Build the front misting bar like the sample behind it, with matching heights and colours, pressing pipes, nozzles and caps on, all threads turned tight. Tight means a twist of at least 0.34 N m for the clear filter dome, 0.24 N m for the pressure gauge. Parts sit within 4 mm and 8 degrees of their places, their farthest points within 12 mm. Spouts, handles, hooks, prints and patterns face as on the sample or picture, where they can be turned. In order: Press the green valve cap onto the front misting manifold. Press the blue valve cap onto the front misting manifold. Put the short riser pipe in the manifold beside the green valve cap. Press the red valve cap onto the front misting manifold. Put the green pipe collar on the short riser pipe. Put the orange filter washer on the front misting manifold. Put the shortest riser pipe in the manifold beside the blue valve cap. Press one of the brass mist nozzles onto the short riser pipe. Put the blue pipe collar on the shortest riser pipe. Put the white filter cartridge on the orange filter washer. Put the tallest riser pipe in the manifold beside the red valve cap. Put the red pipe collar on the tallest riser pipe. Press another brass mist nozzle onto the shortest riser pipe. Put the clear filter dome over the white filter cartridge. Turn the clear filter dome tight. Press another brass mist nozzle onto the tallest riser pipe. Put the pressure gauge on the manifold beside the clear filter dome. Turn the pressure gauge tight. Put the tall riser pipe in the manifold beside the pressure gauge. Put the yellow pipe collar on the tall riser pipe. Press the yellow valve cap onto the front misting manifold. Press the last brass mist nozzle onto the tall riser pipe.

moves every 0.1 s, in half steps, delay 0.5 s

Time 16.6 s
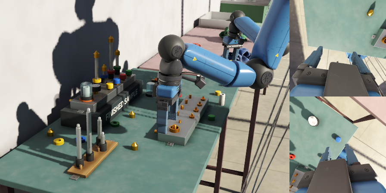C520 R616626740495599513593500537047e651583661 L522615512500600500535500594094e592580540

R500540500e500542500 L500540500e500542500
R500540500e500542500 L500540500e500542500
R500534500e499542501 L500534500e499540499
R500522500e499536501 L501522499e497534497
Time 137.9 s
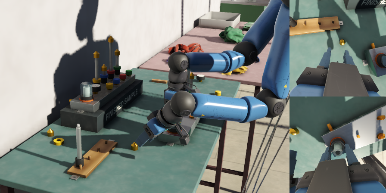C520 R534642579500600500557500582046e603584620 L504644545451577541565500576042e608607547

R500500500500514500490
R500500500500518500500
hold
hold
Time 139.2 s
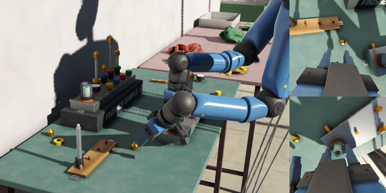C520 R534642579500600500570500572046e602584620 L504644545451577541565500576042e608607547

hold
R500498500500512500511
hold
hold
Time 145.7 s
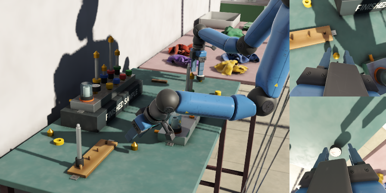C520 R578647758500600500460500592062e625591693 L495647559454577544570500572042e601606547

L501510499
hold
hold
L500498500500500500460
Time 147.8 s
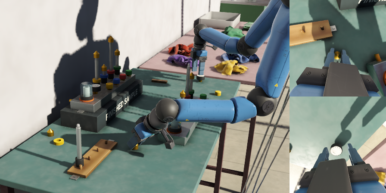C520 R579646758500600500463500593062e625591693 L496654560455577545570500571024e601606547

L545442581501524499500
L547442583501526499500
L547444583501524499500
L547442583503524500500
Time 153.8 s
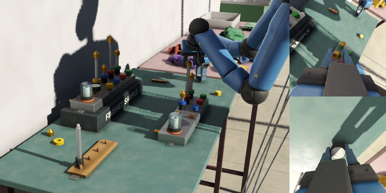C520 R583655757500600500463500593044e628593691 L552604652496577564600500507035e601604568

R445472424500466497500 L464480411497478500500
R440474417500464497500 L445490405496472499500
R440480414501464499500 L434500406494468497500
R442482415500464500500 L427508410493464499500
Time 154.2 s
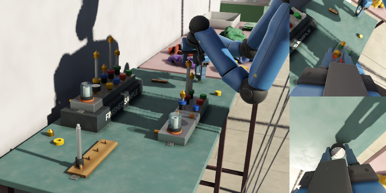C520 R581652755500600501458500591044e628594690 L552601650495577564600500508035e600604568

R442482415500464500500 L423514415493462499500
R440482414500464500500 L423516415494462497497
R442482412499462499500 L422516413494462497500
R443480411500464500500 L422516413494462497500
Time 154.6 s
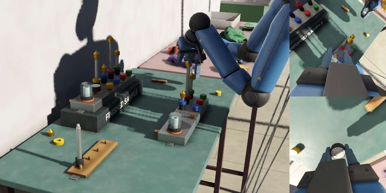C520 R569646737502600502436500577044e625596682 L542597631485578560597499525035e600605563

R444482409499464501500 L423516412493462496500
R447484409497464500500 L424516411493462496500
R450484409499464499500 L426514412494464495500
R451484408500464500500 L426512412494464495500
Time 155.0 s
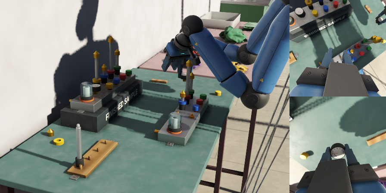C520 R555643719502600503417500556044e621597675 L526600612471581550586499551033e599605559

R453484406499464501500 L429514409494462495500
R457486405497464500500 L431512409496464496500
R462488401497464500500 L431510409497464494500
R468488401497464500500 L433512410497464494500
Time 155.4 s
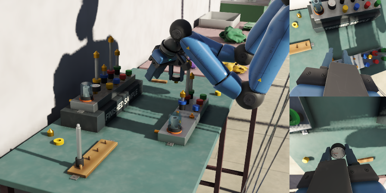C520 R543639699501600503405501530044e616596668 L509603593461584537568500573032e594604557

R474490401497464500500 L433512410497464494500
R476492401499464501500 L433510410497464494500
R485496400499464501500 L434510409497464494500
R495498398497464500500 L434510409498464496500
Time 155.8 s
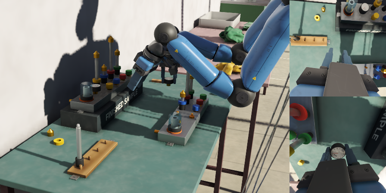C520 R533636678501600503400501503044e610594661 L493606573457587523546500589032e585601554

R502502397499464499500 L434510409498466496500
R509504398499464499500 L434512411500468497500
R517506397497464500500 L432516414499470499500
R523510397499464501500 L434518421499474499500
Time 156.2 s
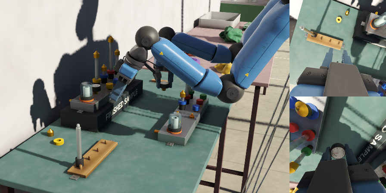C520 R527634655500600502403500475044e605592653 L478609553457590509520500598032e574596550

R529512399500464500500 L446516443500482500500
R536514400499464499500 L464512465500492500500
R540518404499466499500 L482506487
R542520411500468500500 L494500497
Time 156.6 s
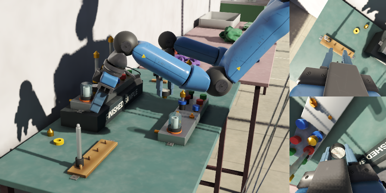C520 R527635632500600501414501449044e605592645 L463612533459591498494500600032e563588544

R535518434499474501500
R525512460499476499500
R510506482499446499500
R501502496500410500500
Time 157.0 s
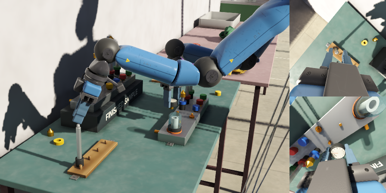C520 R534638610500600501432501427044e608593636 L452615522461592493483500599032e553579539

R499500501500396500500
R500498500499402499500
R501498501499440499500
R501498501500478500500
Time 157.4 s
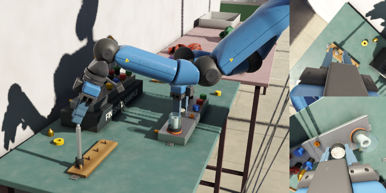C520 R541641597500600501451501413044e612594631 L452615522460591493483500599032e552578539

hold
hold
R500504500
R500510500
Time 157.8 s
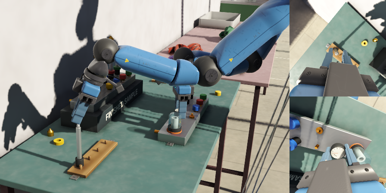C520 R540642597501600500520500402044e612593631 L452615522460591493484500599032e552578539

R501512501
R501514501
R500512500
R500510500499500501500
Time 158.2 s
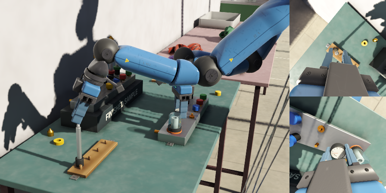C520 R540642597501600500524500403044e612594631 L452615522460591493484500599032e552578539

L500500500500498500500
hold
hold
hold
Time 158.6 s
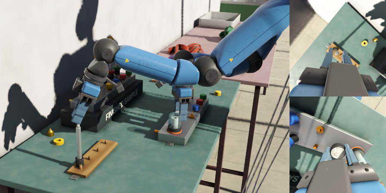C520 R541645597501600500524500403044e612594631 L452615522460591493484500599032e552578539

R499502499500516500500
R499502499500536500500 L500500500
R499500499499566501500
R499500499500594500500
R499500499500606500500
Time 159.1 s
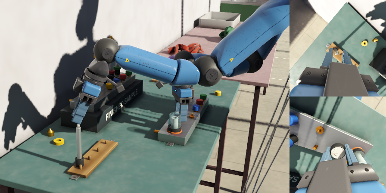C520 R541645597500600500524500403044e612594631 L452615522460591493483500598032e552578539

R499500499501608501500
R499500499500608500500
R500500500500606500500
R500500500501606501500
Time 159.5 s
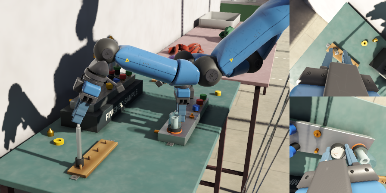C520 R541645597500600500497500400044e612594631 L452615522460591493483500598032e553579539

R500500500500608500500
R500500500500608500500
R500500500500606500500
R500500500500606500500
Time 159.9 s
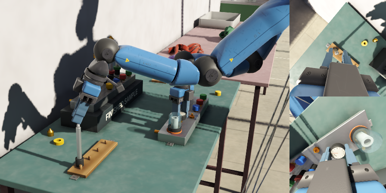C520 R541645597500600500425500434044e612594631 L452615522460591493483500598032e553579539

R500500500500606500500
R500500500500606500500
R500500500500608500500
R500500500500608500500
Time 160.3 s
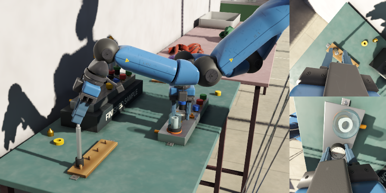C520 R541645597500600500400500509044e613594631 L452615522460591493483500598032e552579539

R500500500500606500500
R500500500500606500500
R501500499500606500500
R501500499500606500500
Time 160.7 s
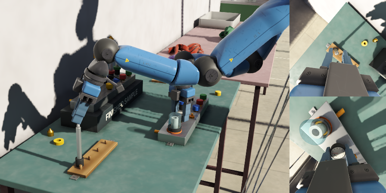C520 R541645597500600500438500578044e613594631 L452615522460591493483500598032e553579539

R501500499500606500500
R501500499500606500500
R501500499500608500500
R501500499500608500500
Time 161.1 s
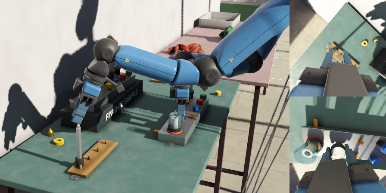C520 R541645597500600500515500599044e613594631 L452615522460591493483500598032e553579539

R501500499500606500500
R500500497500606500500
R499500499500606500500
R499500499499606501500
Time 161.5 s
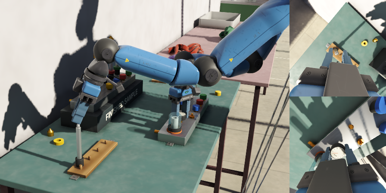C520 R541645597500600500582500558044e613594631 L452615522460591493483500598032e552579539

R499500499500600500510
R499500499500562500509
R499500499499522501500
hold
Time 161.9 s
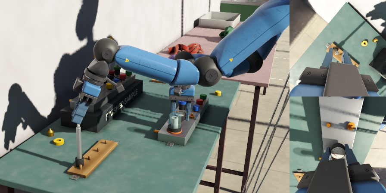C520 R541645597500600500598500480044e612594631 L452615522460591493483500598032e553579539

R500500500500492500500
R501500501500454500500
R503500500500412500500
R501500501500394500500
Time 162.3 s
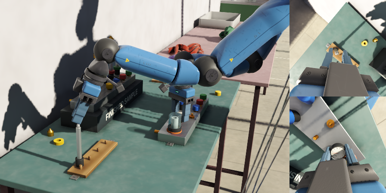C520 R541645597500600500564500423045e612594631 L452615522460591493483500598032e553579539

R500500500500392500500
R500500500500392500500
R500498500500392500500
R500498500500392500500
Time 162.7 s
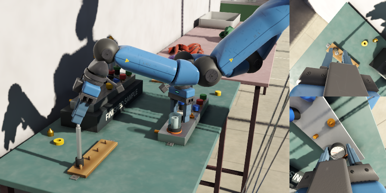C520 R540646597500600500574500433053e612594631 L452615522460591493483500598032e553579539

R500500500500392500500
R500500500500392500500
R500500500500392500500
R500498500500392500500
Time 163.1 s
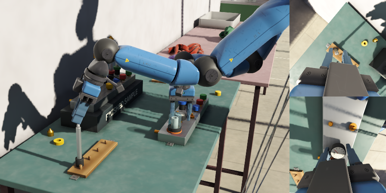C520 R541646597500600500600500508053e612594631 L452615522460591493483500598032e553579539

R501498501500392500500
R501500501500392500500
R501500499500392500500
R501500499500392500500
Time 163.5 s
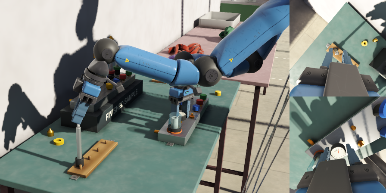C520 R540646597500600500562500578053e612594631 L452615522460591493483500598032e553579539

R500500500500390500500
R500500500500390500500
R500498500500392500500
R501498501500392500500
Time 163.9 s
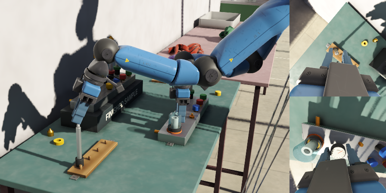C520 R540646597500600500484500599053e613594631 L452615522460591493483500598032e553579539

R501500501501392501500
R500500500501392501500
R500500500500392500500
R500500500500392500500
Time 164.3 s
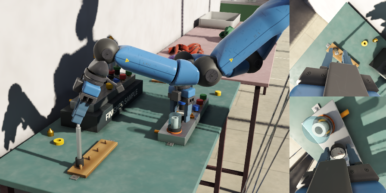C520 R540646597500600500416500555053e612594631 L452615522460591493483500598032e553579539

R500500500500392500500
R500498500500392500500
R500498500500392500500
R500500500500392500500
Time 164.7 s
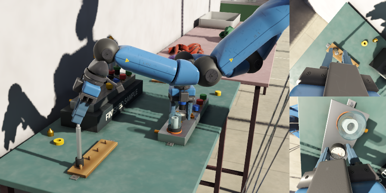C520 R541646597500600500403500476053e613594631 L452615522460591493483500598032e553579539

R503500500500400500500
R503498500500438500500
R500500500500478500500
hold
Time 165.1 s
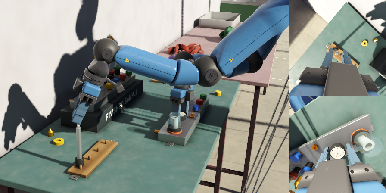C520 R540646597500600500452500412053e612594631 L452615522460591493483500598032e553579539

hold
R500498500500500500483
hold
hold
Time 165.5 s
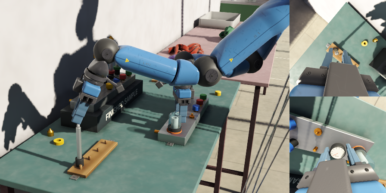C520 R541646597500600500518500402053e613594631 L452615522460591493483500598032e553579539

hold
hold
hold
R501500499500500500491
hold
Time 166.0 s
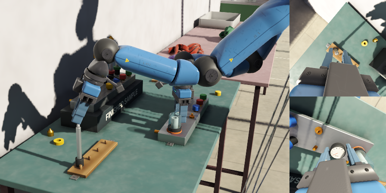C520 R540646597500600500520500402052e612594631 L452615522460591493483500598032e553579539

hold
R501500499500546500500
R501500499500592500500
R501500499500608500500
R501500499500610500500
R501500499500610500500
R501500499500610500500
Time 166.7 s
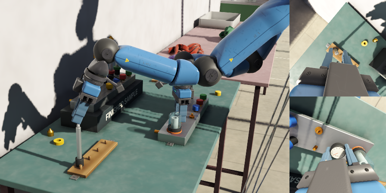C520 R540646597500600500515500401044e612594631 L452615522460591493483500598032e553579539

R501500499500610500500
R501500499500610500500
R500500497500610500500
R500500497500610500500
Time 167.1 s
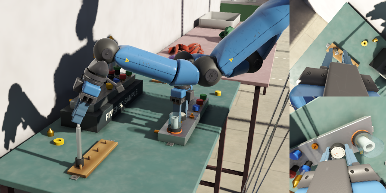C520 R540646597500600500439500421044e612594631 L452615522460591493483500598032e552579539

R500500497500610500500
R500500497500610500500
R500500497500608500500
R499500499500608500500
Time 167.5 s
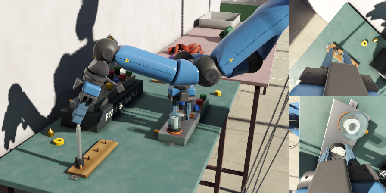C520 R541646597500600500400500492044e612594631 L452615522460591493483500598032e553579539

R499500499500610500500
R499500499500610500500
R499500499500610500500
R499500499500610500500
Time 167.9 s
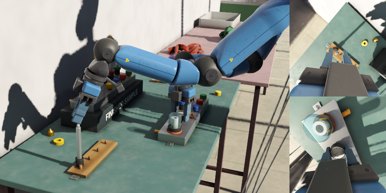C520 R541646597500600500427500568044e613594631 L452615522460591493483500598032e553579539

R499500499500610500500
R499500499500610500500
R499500499500610500500
R497500500500608500500
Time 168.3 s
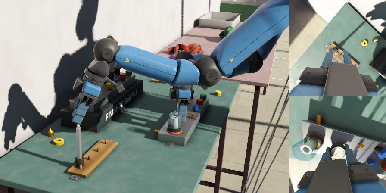C520 R541646597500600500500500600044e613594631 L452615522460591493483500598032e553579539

R499500501500608500500
R499500501500608500500
R500500500500608500500
R500500500500608500500
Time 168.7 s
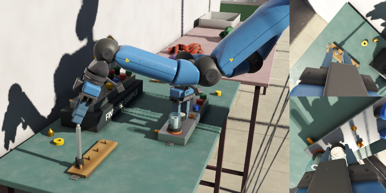C520 R541646597500600500574500567044e613594631 L452615522460591493483500598032e553579539

R500500500500608500500
R500500500500602500510
R500500500500564500509
hold
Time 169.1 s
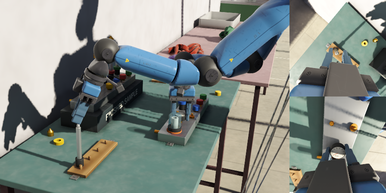C520 R541646597500600500600500491044e613594631 L452615522460591493483500598032e553579539

hold
R501498501500492500500
R501498501500454500500
R500500500500414500500
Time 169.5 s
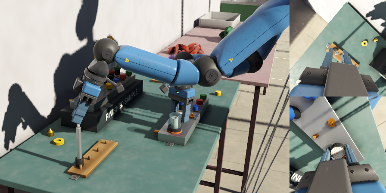C520 R540646597500600500566500425044e613594631 L452615522460591493483500598032e552579539

R500500500500396500500
R500500500500392500500
R500500500500392500500
R500500500500392500500
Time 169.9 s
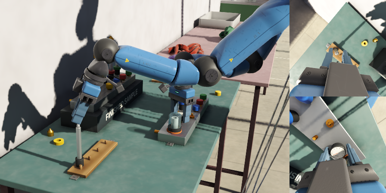C520 R541646597500600500568500427054e613594631 L452615522460591493483500598032e553579539

R500498500500392500500
R503498500500392500500
R503500500500390500500
R500500500500390500500
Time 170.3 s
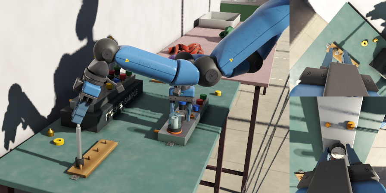C520 R540646597500600500600500497053e613594631 L452615522460591493483500598032e553579539

R500500500500392500500
R500500500500392500500
R500500500500392500500
R500498500500392500500
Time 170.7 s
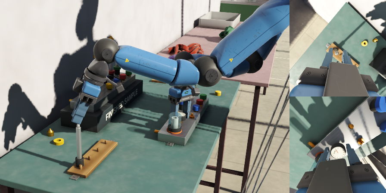C520 R541646597500600500570500572053e613594631 L452615522460591493483500598032e553579539

R500498500501392501500
R500500500501392501500
R501500501500392500500
R501498501500392500500
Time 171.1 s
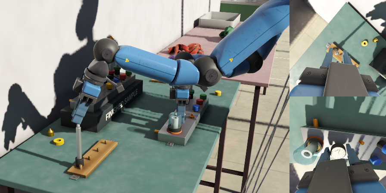C520 R541646597500600500494500600053e613594631 L452615522460591493483500598032e553579539

R500500500500392500500
R501500499500392500500
R500498500500392500500
R500500500500392500500
